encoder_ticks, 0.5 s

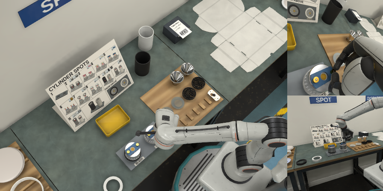R joints -39 -3 114 -65 91 82, 480 162 87, 1 1 -100, 53 -85 0, 0, tips 22 52 154, 26 80 156, 9 64 89, -15 61 79, -31 59 72. Torso joints 325. Base. Camera 214 678 1566, 26 -36 -89, -76 -65 4
1610,2019,3347,1310,3079,2978,0,22,52,154,26,80,156,9,64,89,-15,61,79,-31,59,72,325,0,0,2048

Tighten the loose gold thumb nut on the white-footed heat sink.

1610,2021,3346,1311,3079,2977,8,23,47,155,25,88,157,9,63,97,-15,58,88,-30,56,79,325,0,0,2048
